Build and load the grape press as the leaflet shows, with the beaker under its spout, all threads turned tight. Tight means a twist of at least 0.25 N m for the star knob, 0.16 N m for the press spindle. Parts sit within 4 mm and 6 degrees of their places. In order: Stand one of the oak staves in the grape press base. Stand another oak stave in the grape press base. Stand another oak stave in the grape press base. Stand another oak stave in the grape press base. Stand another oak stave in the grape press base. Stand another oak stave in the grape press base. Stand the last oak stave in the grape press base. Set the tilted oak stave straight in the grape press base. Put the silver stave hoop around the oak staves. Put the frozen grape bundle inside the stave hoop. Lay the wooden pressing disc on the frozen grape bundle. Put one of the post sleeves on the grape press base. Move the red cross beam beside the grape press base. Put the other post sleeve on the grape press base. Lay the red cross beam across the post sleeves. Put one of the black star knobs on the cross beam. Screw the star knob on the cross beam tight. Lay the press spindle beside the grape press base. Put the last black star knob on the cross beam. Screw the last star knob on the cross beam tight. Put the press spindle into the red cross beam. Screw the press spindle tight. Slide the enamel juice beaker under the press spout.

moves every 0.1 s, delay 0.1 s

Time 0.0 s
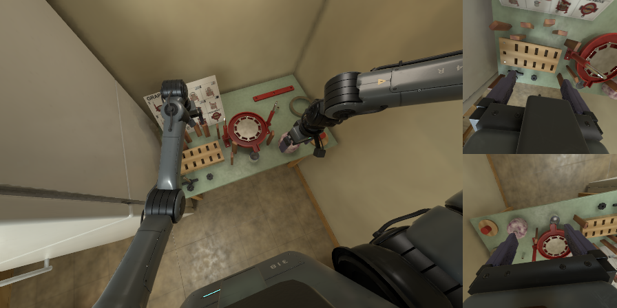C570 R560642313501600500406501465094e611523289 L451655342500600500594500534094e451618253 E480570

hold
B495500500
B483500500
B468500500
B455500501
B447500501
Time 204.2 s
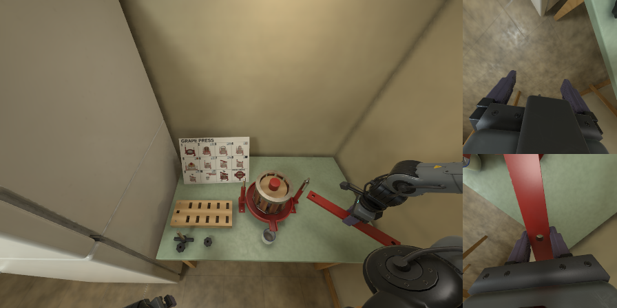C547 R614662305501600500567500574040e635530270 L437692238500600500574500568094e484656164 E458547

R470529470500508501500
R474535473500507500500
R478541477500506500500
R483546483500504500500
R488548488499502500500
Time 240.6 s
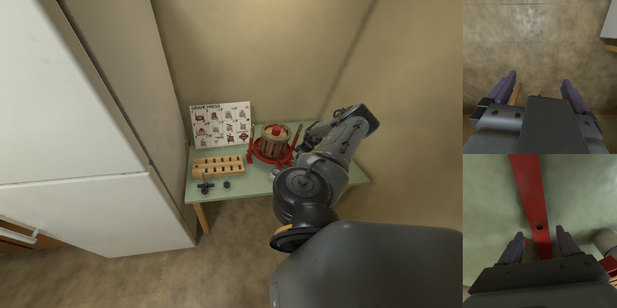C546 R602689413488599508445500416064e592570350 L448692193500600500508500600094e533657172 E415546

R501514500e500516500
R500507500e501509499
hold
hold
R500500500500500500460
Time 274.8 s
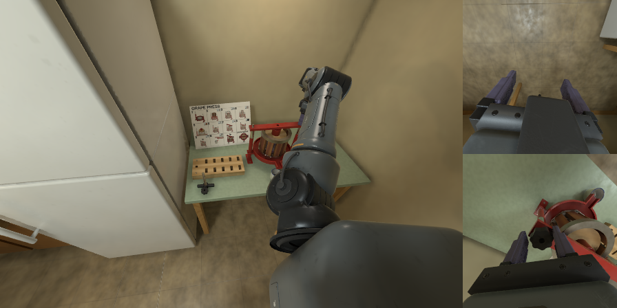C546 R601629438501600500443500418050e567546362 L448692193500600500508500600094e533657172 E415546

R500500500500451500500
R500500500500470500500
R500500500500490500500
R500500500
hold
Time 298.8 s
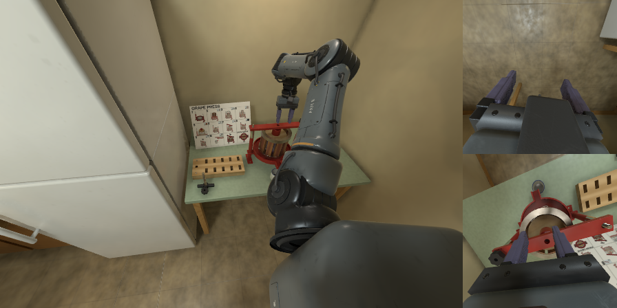C546 R566618422502599484400502499049e561532358 L448692193500600500508500600094e533657172 E415546

R478499491496482504500
R478499491497482504500
R479499490497482504500
R479500490497482504500
R478500491497482504500
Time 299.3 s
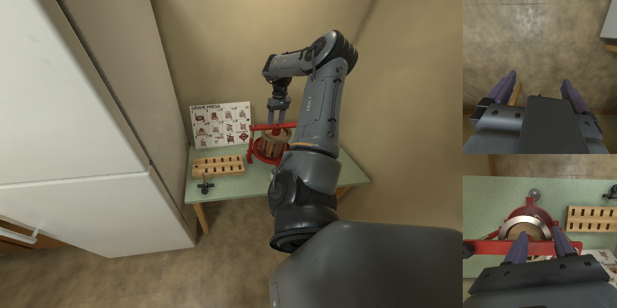C546 R554617417502598478407494465049e557528357 L448692193500600500508500600094e533657172 E415546

R478499491496482504500
R478499490496482505500
R478499490497482505500
R478499490497482505500
R479499490496482505500
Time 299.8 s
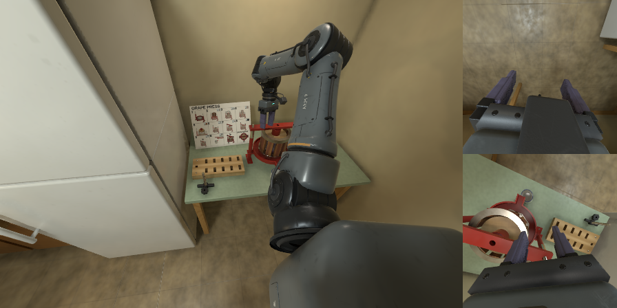C546 R542617411503596473425484436049e552524356 L448692193500600500508500600094e533657172 E415546

R479500491496482506500
R478500491496482506500
R478499490497483506500
R478499490497483506500
R479499490496483506500
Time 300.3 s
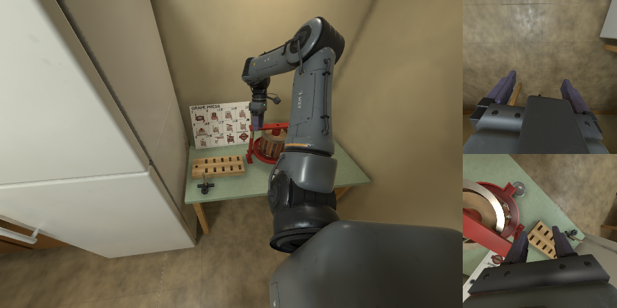C546 R530617406503595467453472416049e546522356 L448692193500600500508500600094e533657172 E415546

R479499491496482507500
R478499491497482507500
R478499491497483507500
R479499491497483507500
R479499490497483507500
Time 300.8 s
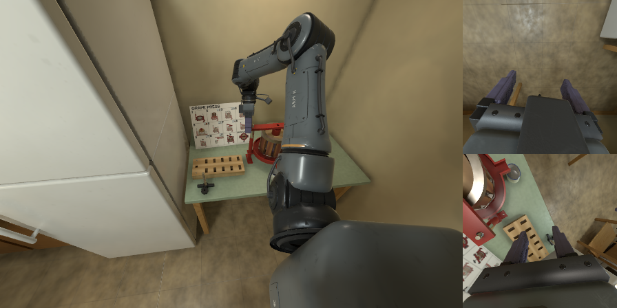C546 R518616401503592462488463408049e540520356 L448692193500600500508500600094e533657172 E415546

R478500490496483507500
R478500491496484508500
R480499492497485507500
R483499492497486506500
R488500494498490505500
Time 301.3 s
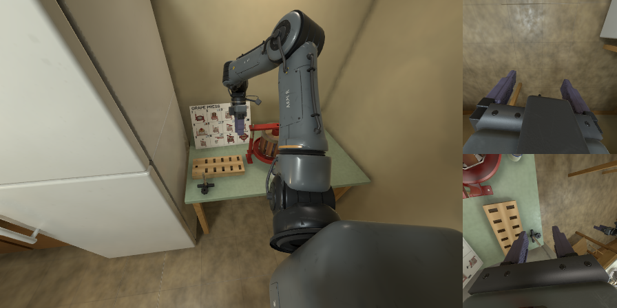C546 R507616396504590457521457412049e534519355 L448692193500600500508500600094e533657172 E415546

R493500497499495503500
hold
hold
R500500500
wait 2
R499500499500499501500
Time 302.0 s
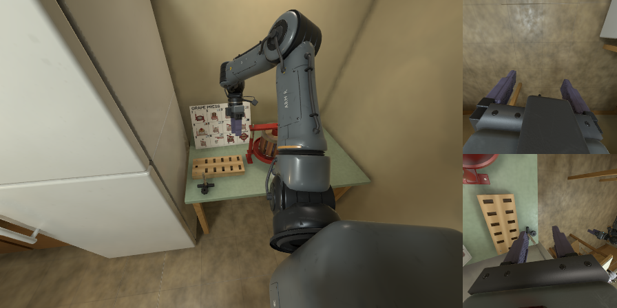C546 R504616395504590456529457414049e532519355 L448692193500600500508500600094e533657172 E415546

R498500499
R498500499499498501500
R498500499
R498500499500498501500
R498500499500498501500
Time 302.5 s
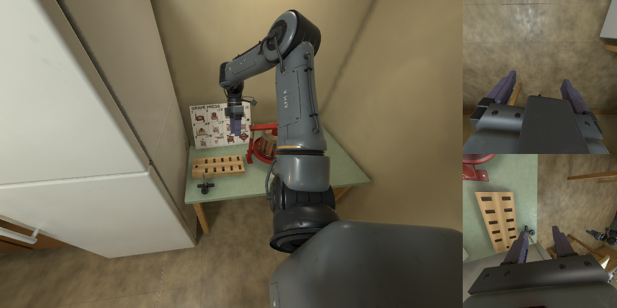C546 R503616394503590456533457416049e532519355 L448692193500600500508500600094e533657172 E415546

R498500499
R498500499499499500500
hold
R499500500500499501500
hold
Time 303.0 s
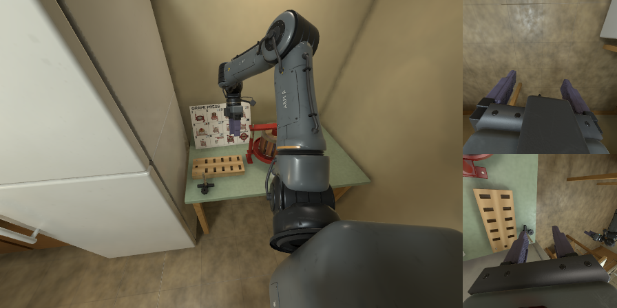C546 R502616394504589455534456417049e531519355 L448692193500600500508500600094e533657172 E415546

hold
hold
R500503500e498502498 L500503500e500503500
R500509500e498507498 L500509500e500509500
R500515500e499515499 L500515500e500516500
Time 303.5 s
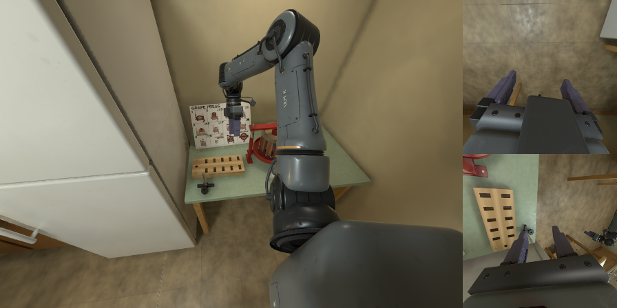C546 R502616394503589455535457417049e531518355 L448692193500600500508500600094e533656172 E415546

R500520500e500520500 L500521500e500520500
R500525500e501524502 L500525500e501521499
R501526500e501524503 L500526500e501521498
R500523500e500522501 L500523500e501521499
R500520500e500520500 L500520500e501521500
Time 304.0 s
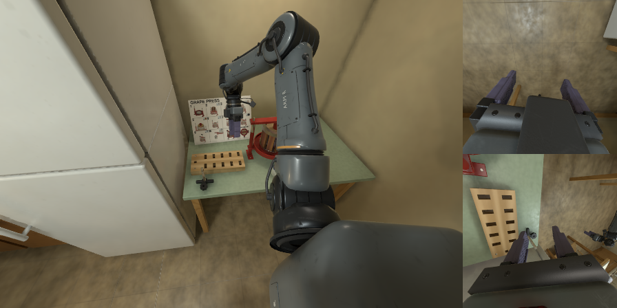C546 R502618394503589455535457417049e531518355 L448694193500600500508500600094e534655171 E415546

R500520500e500520500 L500520500e501520500
R500520500e500520500 L500520500e501520500
R500519500e500520500 L500519500e500520500
R500519500e500520500 L500519500e500520500
R500519500e500520500 L500519500e500520500
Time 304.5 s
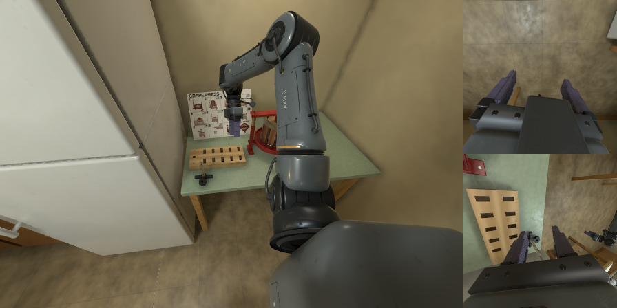C546 R502617394503589455535457417049e531518355 L448694193500600500508500600094e534656171 E415546

R500520500e500520500 L500520500e500520500
R500520500e499520500 L500520500e500520500
R500520500e499520500 L500520500e500520500
R500520500e500520500 L500520500e500520500
R500517500e500518499 L500517500e500520501
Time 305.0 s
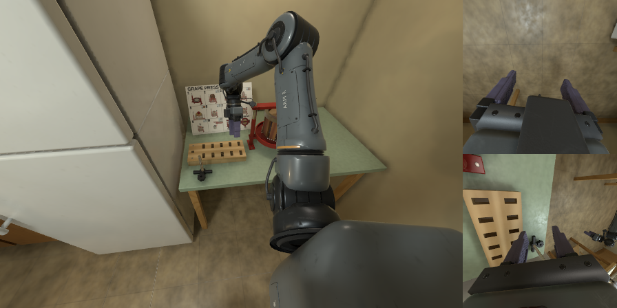C546 R502617394503589455535457417049e531518355 L448694193500600500508500600094e534656171 E415546

R500512500e499515497 L500512500e500519502
L500505500e500511502
R500501500
hold
hold
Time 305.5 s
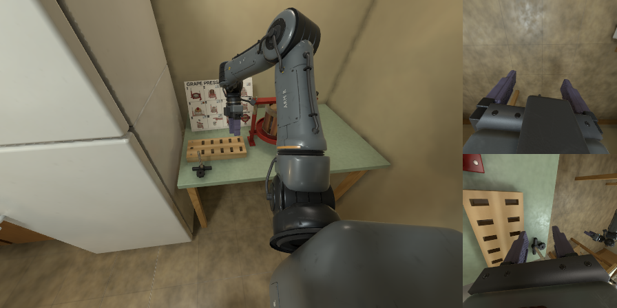C546 R502615394503589455535457417049e531518354 L448691193500600500508500600094e533657172 E415546

hold
R494500497499496502500
R487499494498490504500
R483498492498487507500
R480498491497485508500
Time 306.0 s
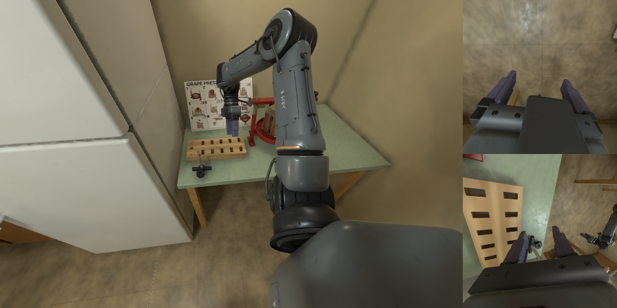C546 R498615392504588454545457422049e529518354 L448692193500600500508500600094e533657172 E415546

R480498490496484508500
R480498490496484509500
R479498490497484509500
R480498490497485509500
R480498490496485509500
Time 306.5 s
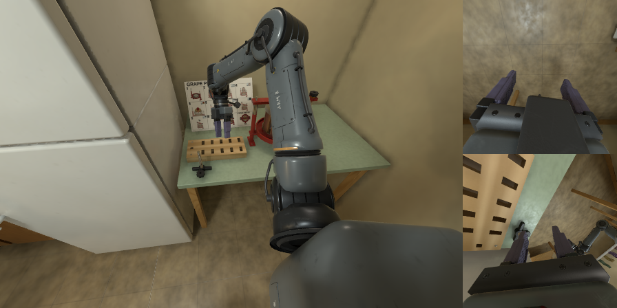C546 R487614386505586449572462442049e524518353 L448692193500600500508500600094e533657172 E415546

R480498490496485510500
R480498491497485510500
R480498490497485510500
R479498490496485510500
R479498490496485510500
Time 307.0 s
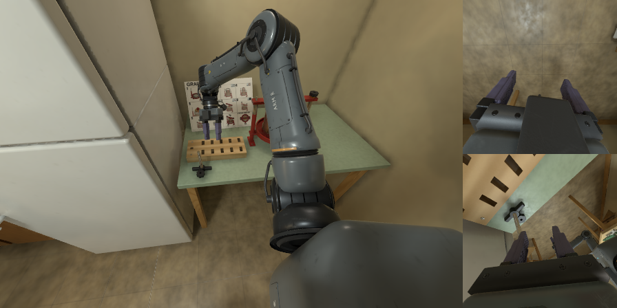C546 R476613381505583445591474469049e520519353 L448692193500600500508500600094e533657172 E415546

R480498490497486510500
R480498491497486510500
R481498491496486510500
R482498491496487510500
R485498493498490508500
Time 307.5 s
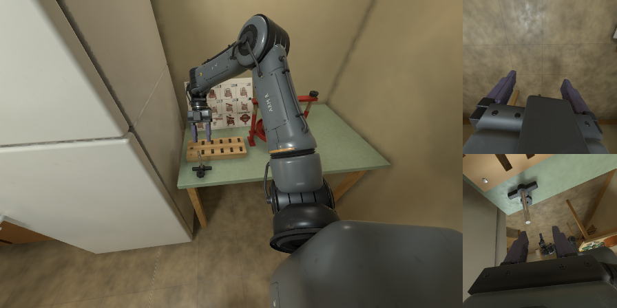C546 R465612376505580440600491497049e515520354 L448692193500600500508500600094e533657172 E415546

R490498495499493505500
R494499497499496503500
R497500499499498502500
R498500499
R498500499500499501500
